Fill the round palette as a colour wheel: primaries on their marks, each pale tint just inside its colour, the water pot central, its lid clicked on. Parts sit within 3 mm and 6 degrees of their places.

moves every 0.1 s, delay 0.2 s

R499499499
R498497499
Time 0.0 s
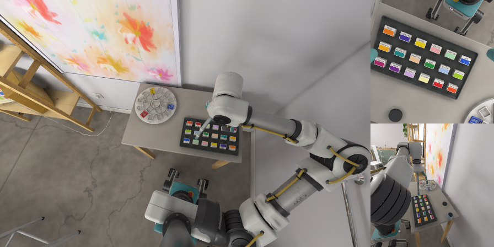C570 R526669309500600500405500532175t500404700i583548700m417548700e603613262

R498492499e502505503
R498486498e501504504
R498480498501500499500e500501504
R498475498e499496502
R498472499e498492501
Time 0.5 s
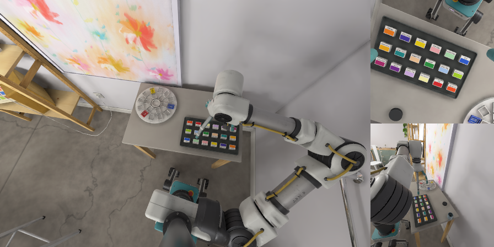C570 R526669310499600500405499532175t500404700i583548700m417548700e603615265

R499473499500500500500e498490500
R499474499e498488499
R499477500e499487498
R498477500e499485498
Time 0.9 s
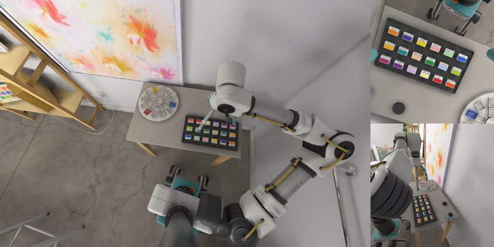C570 R529667318500600501405500531175t500404700i583548700m417548700e605620273

R498474499e498483498
R499473499e498483498
R499475500e499484498
R499475500e499484498
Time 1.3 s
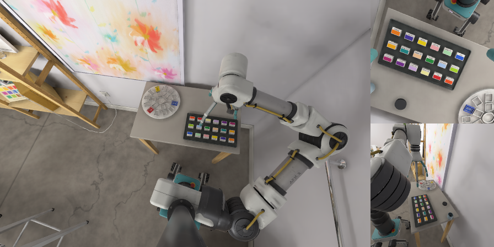C570 R531668325500600501405500531175t500404700i583548700m417548700e606623281

R498478500e499485499
R498477499e499484499
R498476500e499484499
R499477500500500500500e500485499
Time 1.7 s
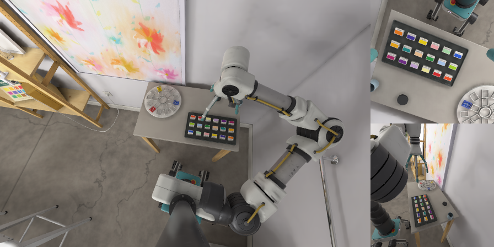C570 R533667331500600501405500532175t500404700i583548700m417548700e607625286

R499477500e500485500
R499476500e500484500
R498474499e499483500
R498478499e500486501
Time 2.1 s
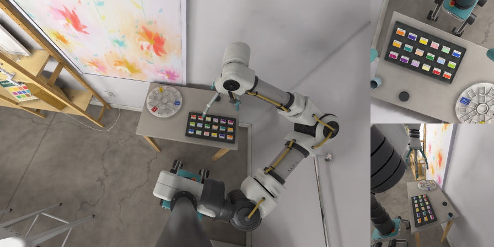C570 R535668336500600501405499531175t500404700i583548700m417548700e607628290

R498478500e500486501
R499480500e501488501
R499484499e501491502
R499490499e501498502
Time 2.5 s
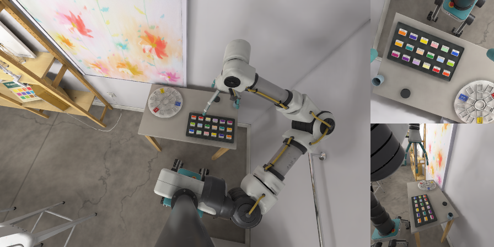C570 R536668339500600501405499532175t500404700i583548700m417548700e608630294

Re500502502
hold
hold
hold
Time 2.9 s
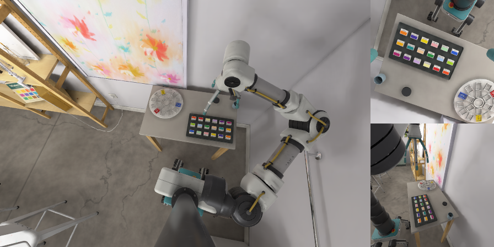C570 R536670340500600501405500532175t500404700i583548700m417548700e608634296

hold
R498499499
B500503501
B502512506
B504525512
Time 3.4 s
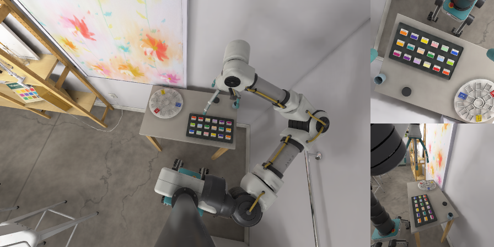C570 R536670340500600501405500532175t500404700i583548700m417548700e608634296

B505539518
R489499503499500499500 B506550523
B507557526
B508561528
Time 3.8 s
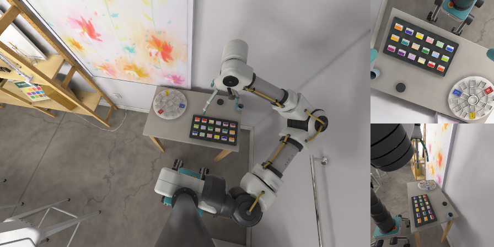C569 R533670341499600501405499532175t500404700i583548700m417548700e600634299

B508561529
B507558529
B507553527
B506545523
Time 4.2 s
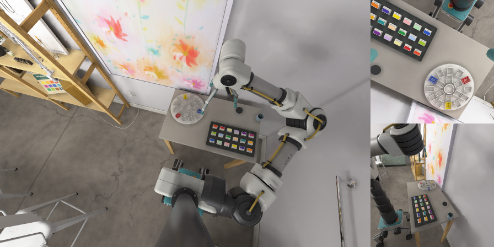C570 R534670340500600500405500532175t500404700i583548700m417548700e604633298

B505535517
B503524512
B501511506
hold
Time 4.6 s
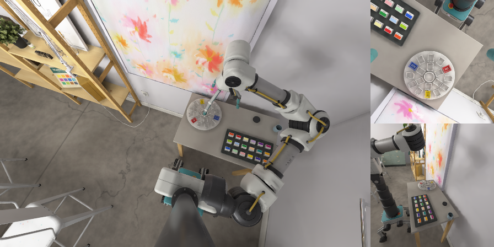C570 R538670339500600500405500532175t500404700i583548700m417548700e611634294

hold
hold
hold
hold
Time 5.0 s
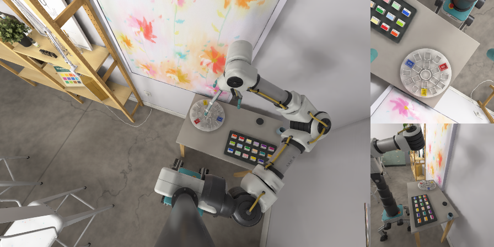C570 R539670339500600500405500532175t500404700i583548700m417548700e611634294

hold
hold
hold
hold
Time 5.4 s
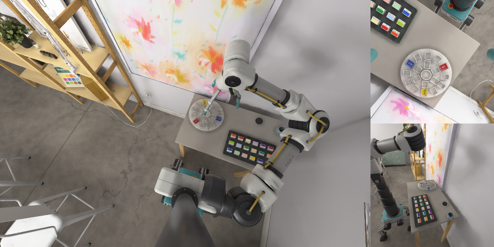C570 R536670340500600500405499532175t500404700i583548700m417548700e607634296

hold
R506506497t500504500i496498500m504498500e509498491 B500500500
R515514495t500510500i492495500m508495500e519497481
R528526491t500512500i490494500m510494500e530494467
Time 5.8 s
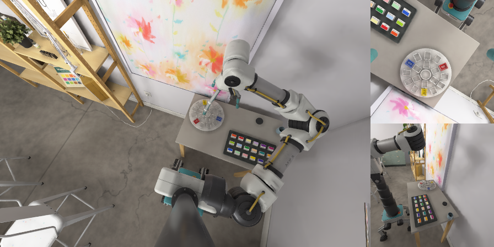C570 R536670340500600500405500532175t500404700i583548700m417548700e608634296

R537535488500501500500t500511500i490495500m510495500e536495458
R543541487t500511500i490495500m510495500e537506457
R544542487t500511500i491495500m509495500e535519460
R542544487t500511500i491494500m509494500
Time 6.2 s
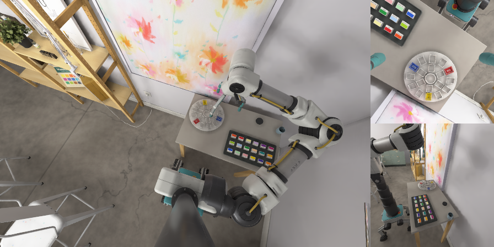C570 R545678337500600500405500532152t500418700i571541700m429541700e617632286

R540543488t500511500i491494500m509494500
R537543489t500511500i491494500m509494500
R535542489500501499500t500511500i490495500m510495500
R533542489t500511500i490495500m510495500
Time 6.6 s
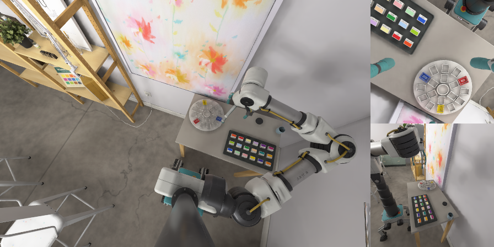C570 R561695333499600500405499532123t500433700i559534700m441534700e627640273

R532541490t500511500i490494500m510494500
R530541490t500512500i490494500m510494500
R528541491t500512500i490494500m510494500
R527541492500501500500t500512500i490494500m510494500e510516471
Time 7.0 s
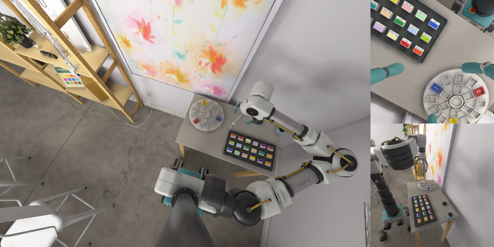C570 R574711330500600500406500533093t500448700i546527700m454527700e634650262

R525540493t500512500i489494500m511494500e508519473
R523539493t500512500i489494500m511494500
R521539493t500511500i489494500m511494500
R519540493t500506500i495497500m505497500
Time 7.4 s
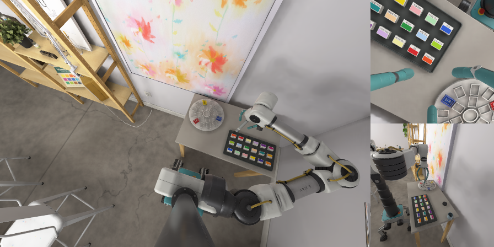C570 R584726327499600500406500534062t500464700i533519700m467519700e637656252

R518539494501501499500t500503500i495497500m505497500
R516539495t500507498i492495498m508495498
R514538496t500501500i498499500m502499500
R512538496
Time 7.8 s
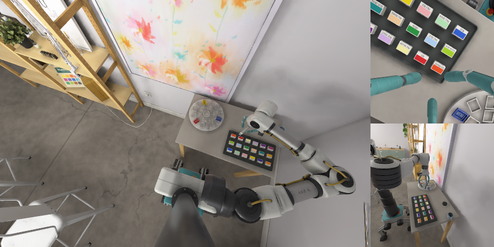C570 R592741325500600499406500534040t500475700i523514700m477514700e638664246

R510538496
R508537496500501500500t500499500
R506536497
R504533498e499509500
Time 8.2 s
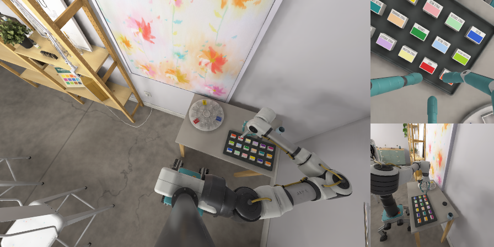C570 R597756323500600500406500535035t500476700i521512700m479512700e638668243

R502530498e499507501
R501524499
R500519499
R499513499
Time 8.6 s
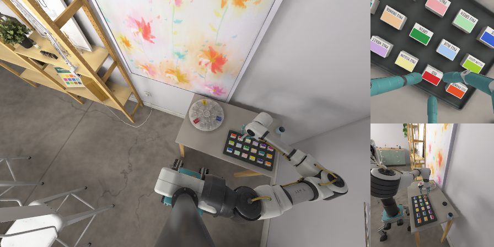C570 R600768323500600500407500536036t500476700i521512700m479512700e638672243

R499507499
R499502500
hold
hold
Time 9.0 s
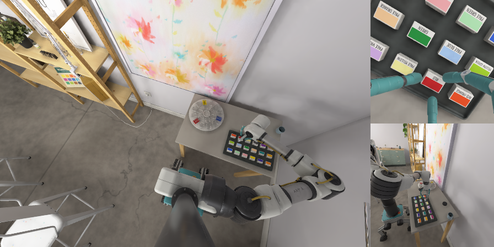C570 R600774322500600500407500536036t500476700i521512700m479512700e637674243

R498499500500501500500
hold
hold
R499504500
R499510500
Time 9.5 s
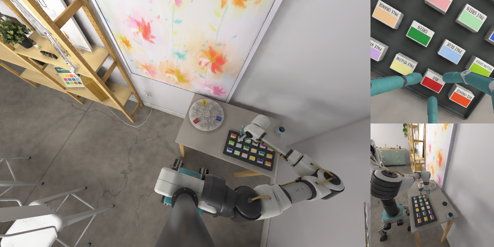C570 R600775323500600500407500537036t500476700i521512700m479512700e637674244

R499513500500499499500
R499511500
R499506499
hold
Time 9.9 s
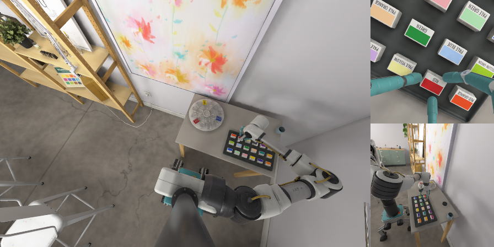C570 R600778323500600500407500536036t500476700i521512700m479512700e637675244

hold
Rt500503500i497498500m503498500
Rt500505500i495497500m505497500
Rt500505500
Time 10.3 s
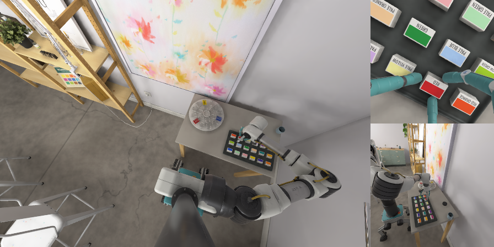C570 R600780323500600500407500536036t500476700i521512700m479512700e636676245

Rt500501499i498499499m502499499
Rt500505498i493496497m507496497
Rt500509497i488493495m512493495
R498498500t500511497i485492495m515492495
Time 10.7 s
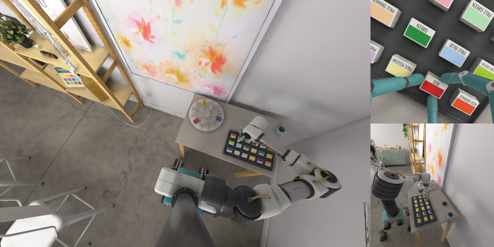C570 R600780323500600500407500536029t500479699i518510700m482511700e636676245

R498491500
R498483500500501500500
R494478501500505500500
R489479504500510500500
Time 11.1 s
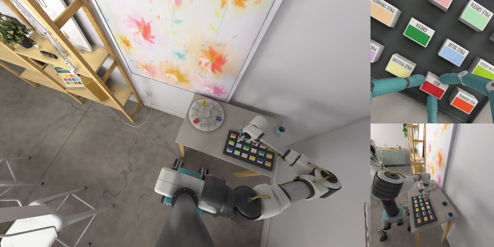C570 R600778323500600500407500536026t500481699i517510699m483510699e636676245

R479483508500516500500
R473487511500520500500
R468491513500522500500
R467494513500523500500e493506522
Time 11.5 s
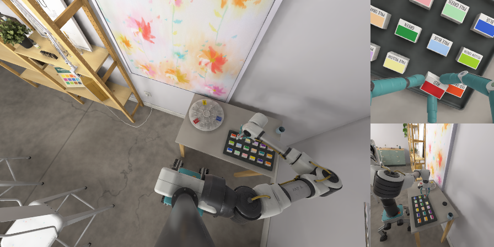C570 R595772325500600500413500549026t500481699i517510699m483510699e636675246

R466496513500523500500e492506523
R467496513500522500500e491507523
R467497512500522500500e490508523
R467498512500523500500
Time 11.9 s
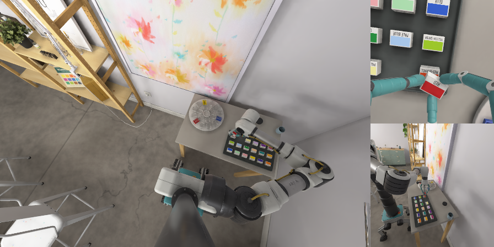C570 R584770330500600500430500572026t500481699i517510699m483510699e634677255

R467499513501523500500
R466499513501523500500
R467499513500523500500
R467498513500523500500
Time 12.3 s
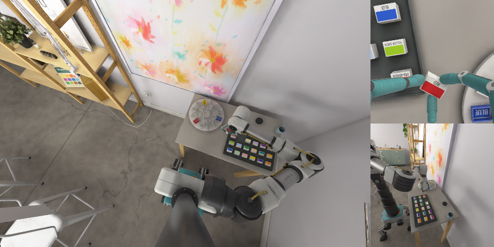C570 R572769335500600500453500588026t500481699i517510699m483510699e630680264

R467499513500522500500
R467499512500522500500
R467499512501523500500
R467499513501523500500e481508522
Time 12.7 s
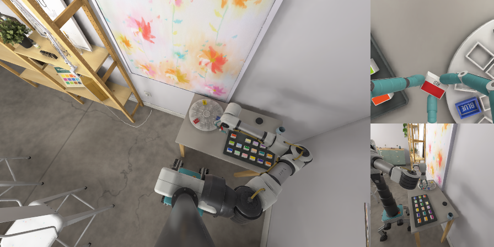C570 R560769340500600500480500598026t500481699i517510699m483510699e624685273

R467499513501523500500
R467499513500522500500
R467499513500522500500
R467499513500523500500
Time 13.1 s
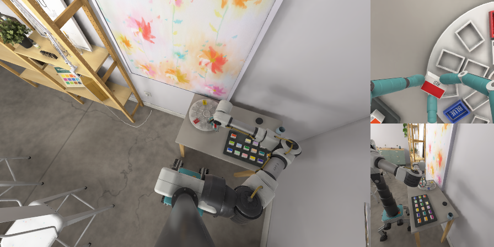C570 R549770345500600500509500600026t500481699i517510699m483510699e617688281

R466499513501523500500i486494495m515494495
R467499513501523500500
R467499513501522500500
R467500512500522500500e474507518
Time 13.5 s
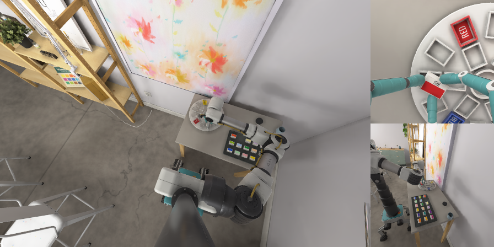C570 R537770350500600500537500593026t500481699i517510699m483510699e608693289

R467501512500523500500
R467501512500523500500
R469502512501522500500
R473503510501521500500
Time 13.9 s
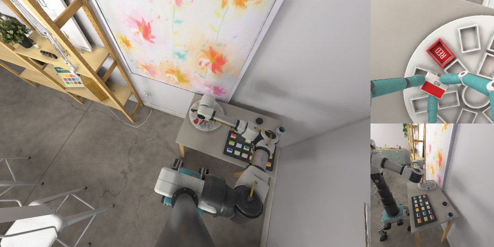C570 R526770354500600500562500578026t500482699i517510699m483510699e598696296

R481503507501517500500
R488503504500511500500
R494502502500506500500
R497500500i485494495
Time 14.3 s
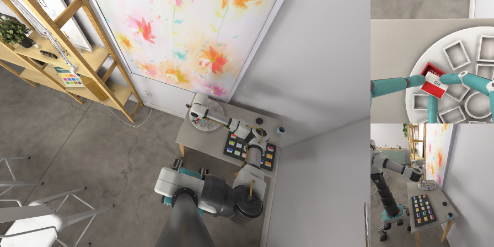C570 R518772358500600500579500561026t500482699i517510699m483510699e589700300

hold
hold
hold
hold
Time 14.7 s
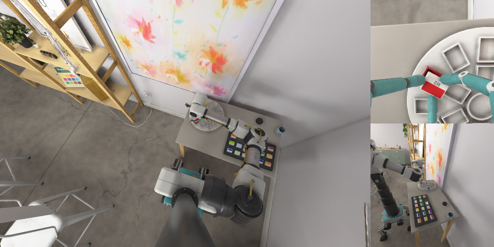C570 R517772358500600500582500558026t500482699i517510699m483510699e588700300

hold
hold
R498498499
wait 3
R499504499
R499509499
R499512499
R499511499
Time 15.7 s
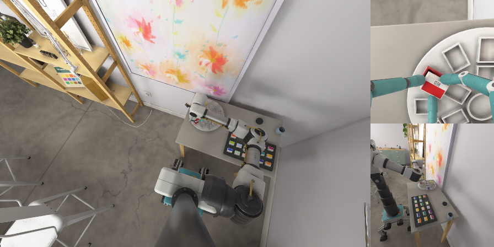C570 R517773358500600500581500558026t500482699i517510699m483510699e588701300

R499509499
R498506499
R498503499
hold
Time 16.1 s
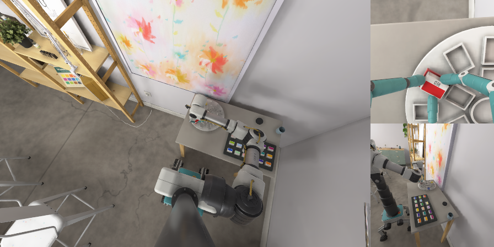C570 R517777358500600500581500558026t500482699i517510699m483510699e587703299

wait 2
Rt500504499i492497498m508497498
Rt500499500i500500501m500500501
Ri501500500m499500500
Rt500498500i501501500m499501500
Rt500498500i501501499m499501499
hold
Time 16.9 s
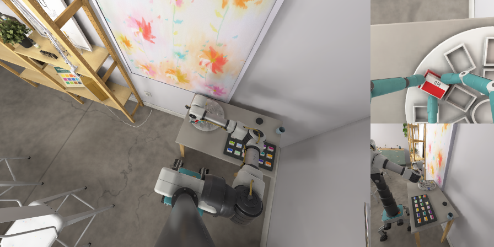C570 R516777358500600500581500558030t500480699i519511699m481511700e587703299

Ri501501500m499501500
Rt500499500
R499495500t500498500m499500500e502495503
R499487500i501500500m499500500
R504483497500498500500
R511487490500494500500t500499500
R524492481500491500500
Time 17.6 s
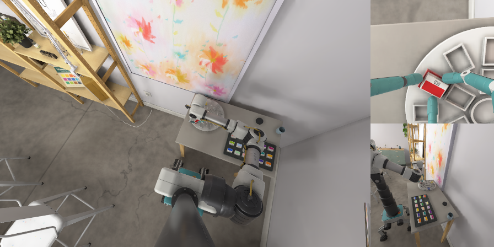C570 R516776358500600500582500558034t500477699i520512699m480512699e588701300

R537496472500487500500
R546497466500485500500
R550498463499484500500e549489463
R551499462499484500500e548486460
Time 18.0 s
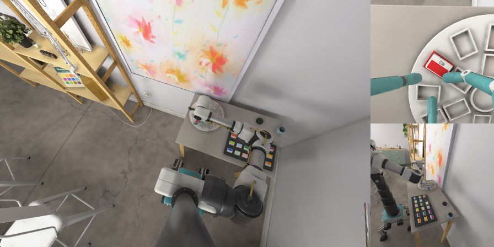C570 R525772352500600501575500566035t500476699i521512699m480512699e597700295

R551499462499484499500e546485457
R551500461499484499500e543486454
R550499462499484499500e541485451
R551499462500485500500e538482448
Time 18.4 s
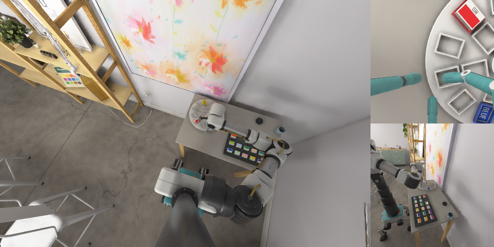C570 R543772339500600501560500580035t500476699i521512699m480512699e614696281

R550499462500485500500e535480446
R551499462499484500500e531478445
R550499462499484500500e527477443
R551499463499484500500e524475442
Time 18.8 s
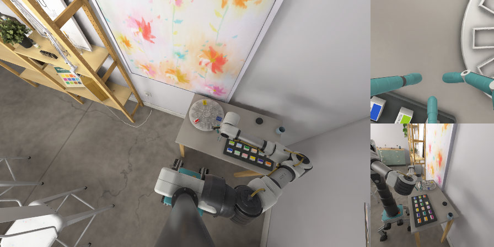C570 R562772325500600501543499590035t500476699i521512699m480512699e628689262

R551499462500484499500e520474440
R551499462500484499500
R550499462500484499500
R550499462499484500500
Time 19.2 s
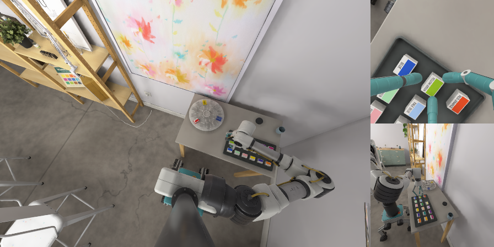C570 R580772312500600500524500597035t500476699i521512699m480512699e636681242

R550500462499484500500
R548501464500485500500
R544503467500485500500
R535504474500487499500
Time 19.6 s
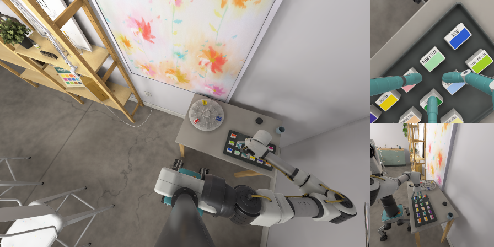C570 R599772298500600500504500600035t500476699i521512699m480512699e639671221

R524505482500490499500
R513504490500494499500
R505501495500497500500
hold
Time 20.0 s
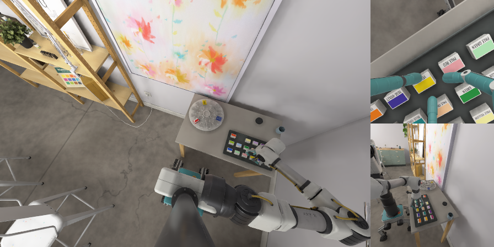C570 R613774288500600500487500599035t500476699i521512699m480512699e638664208

hold
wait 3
R498499501
hold
hold
